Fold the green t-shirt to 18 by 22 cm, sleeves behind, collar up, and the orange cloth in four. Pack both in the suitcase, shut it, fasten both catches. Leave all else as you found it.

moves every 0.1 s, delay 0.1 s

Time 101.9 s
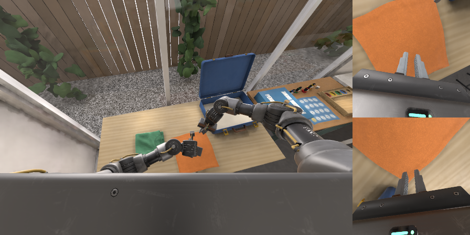C558 R548692339484599496407486534017e605597312 L532691308523594525593487465017e449638268 E500558

hold
R500500500500501500515 L499500501500501500515
R500500500500502500500 L497500502500502501500
R500500501500504499500 L495501503499504501500
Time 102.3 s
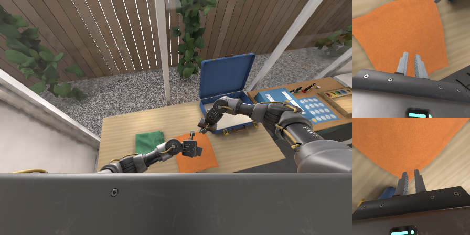C558 R548692340484599496407486534017e605597312 L532691308523594525593487464021e448638268 E500558

R501501501500506499500 L493501504499506502500
R502501501500508499500 L491502506499508503500
R503502501499510498500 L490502508499509504500
R503501502499511498500 L488502509499511504500
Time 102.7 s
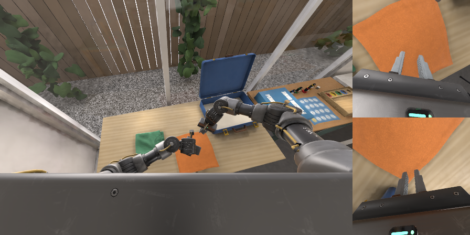C558 R548692340485599497410487541019e606597312 L530691309522595522590489458032e449638267 E500558

R502502503499513498500 L486502510499513504500
R503502503500514498500 L484502511498514505500
R503502503500515497500 L483503512498515505500
R504501503500515497500 L483502512498516506500
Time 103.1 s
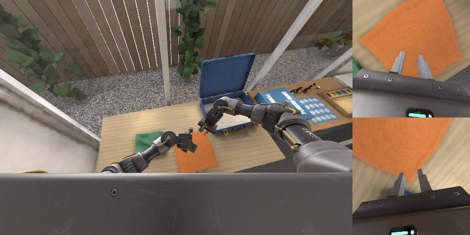C558 R550693341487599498417490556032e605599311 L525692313520596517583493444032e451638267 E500558

R504502503499516497500 L481503513498516506500
R504502502499517497500 L481502513498516506500
R503502502499517497500 L481503514498516506500
R503502502499517497500 L481503514498517506500
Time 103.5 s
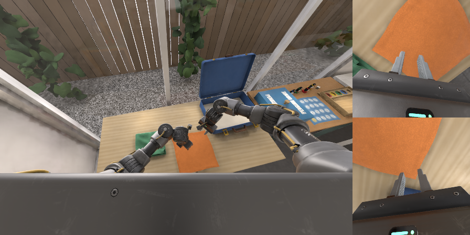C558 R551694342491600500431494572032e604600311 L518693318516598511569497428032e454637269 E500558

R504502503499516497500 L481503514498516506500
R504502503499516497500 L482502513498516506500e505493514
R504502503500515497500 L482502513498515506500e504493513
R504502502500515497500 L483502512498514506500e504494511
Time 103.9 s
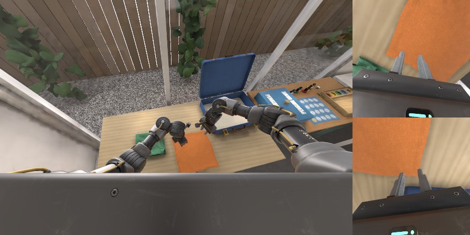C558 R553694343495600500450497587032e602601310 L510694324510599505550499413032e456633276 E500558

R504502501500514497500 L483502512499514505500e502495510
R502501501499512498500 L486502510499512505500e502497507
R502501502499511498500 L487502509499511504500e501497506
R502501502500509498500 L490502507499509504500e501497504
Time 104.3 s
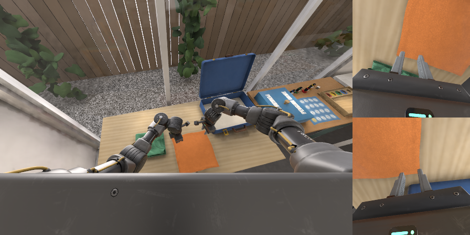C558 R554695344498600500465499594032e601602310 L504695328504600502535500406032e456632279 E500558

R502501501500507498500 L491501507499508503500e500498504
R501501500500505499500 L494500505499505502500e500499502
R501500500500504500500 L496500503500503501500
R501500500500502500500 L498500501
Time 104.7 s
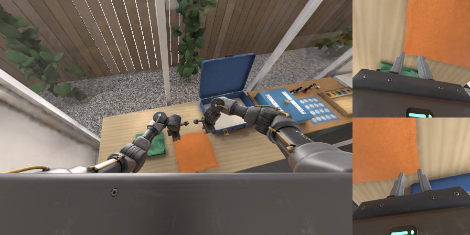C558 R554696344500600500474500597032e600603311 L501696330500600500525500403032e456631281 E500558

hold
hold
hold
R499502500 L500502500
R499505500 L500505500
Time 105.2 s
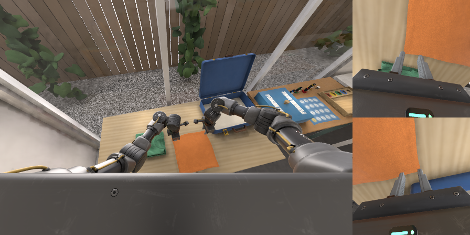C558 R555696344500600500476500597032e600603310 L500696330500600500524500403032e456631281 E500558

R500509500 L500509500
R500512501 L499512500
R500515501 L499515500
R499516501 L500516500500499500500
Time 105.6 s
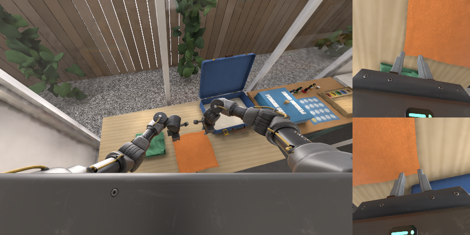C558 R555699345500600500476500597032e598604310 L500699331500600500524500403032e454631282 E500558

R500516501 L500516499
R500514501 L500514500
R500511501 L500511500
R500508500 L500508500
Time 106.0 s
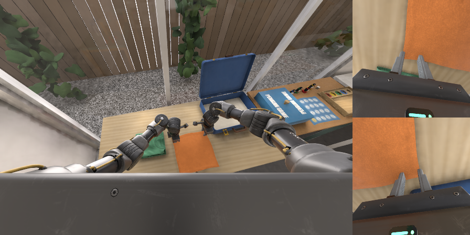C558 R555705345500600500476500597032e596606309 L500705330500600500525500403032e451630284 E500558

R500506500 L500506499
R500506500 L499506500
R500506500 L500506500
R500506500 L500506500
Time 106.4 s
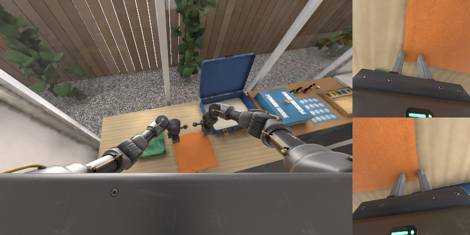C558 R554708345500600500476500597032e594608309 L500708330500600500525500403032e451630284 E500558

hold
hold
hold
R500503497500500500490 L501502498500500500490
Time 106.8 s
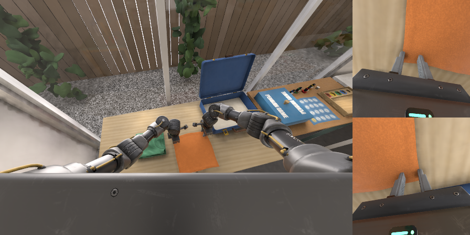C558 R555708346500600500476500597032e593608309 L500709331500600500525500403032e451630285 E500558

R501503495 L501502496
L501501496
R501503496
hold
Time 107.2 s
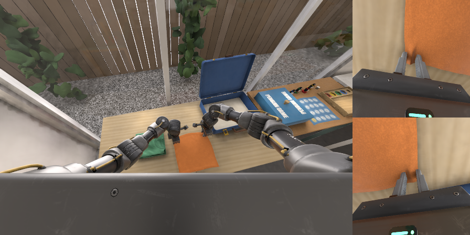C558 R555708344500600500476500597022e594608309 L501709330500600500525501403022e450630284 E500558

hold
hold
hold
R501503496500500500490 L500502496500500500490
R501503494 L501502494
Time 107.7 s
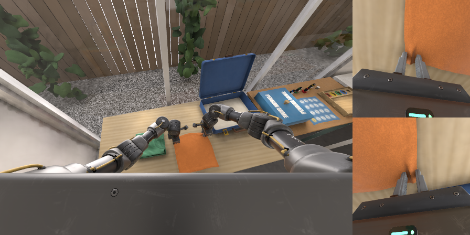C558 R555708344500600500476500597022e595608309 L501709330500600500525500403022e450631284 E500558

hold
L500501497499500500497
R501503499499500500497
hold
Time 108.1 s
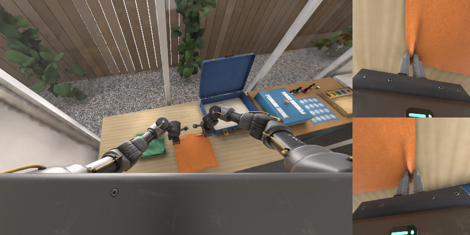C558 R555708343500600501476499597008e596609308 L501709328500600500525500403009e450631283 E500558

L500502500500500500500
hold
hold
R501503498500500500495 L500501498500500500495
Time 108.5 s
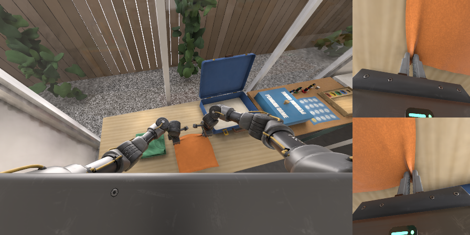C558 R555708343500600500476500597008e596608308 L501709328500600500525500403009e450631283 E500558

R501503497 L500501497500500500495
R501503497 L500502497500500500495
hold
hold
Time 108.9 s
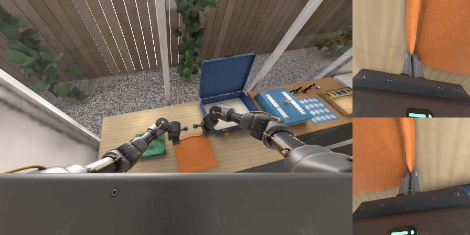C558 R555708342500600500476500597004e596609308 L501709328500600501525500403004e450632282 E500558

hold
R501499497500500500500 L500497498500500501490
R501494496501500500500 L501493497501500501500
R501490496502500500500 L502489496502500500500
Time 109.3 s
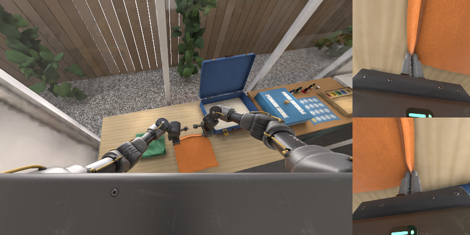C558 R555708342500600501476499597004e597609307 L501708327500600501525501403004e450632282 E500558

R502487496502500500500 L501487495
R501486495502500501500 L501486494502500500500
R501485494503500501500 L501486494503500500500
R502485494 L501486494503500500500
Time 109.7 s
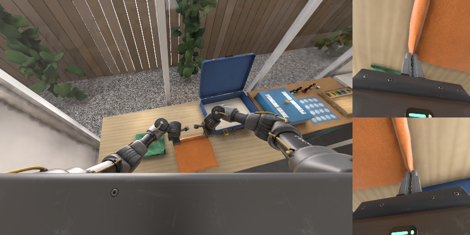C558 R556703340499600504476496597004e601608306 L501703325500600503525503403004e450634278 E500558

R502485493503500500500 L501485494503500500500
R502485492503500501500 L502485492503500500500
R502485490504500501500 L502485491504500500500
R503484489505500501500 L503484489505500500500
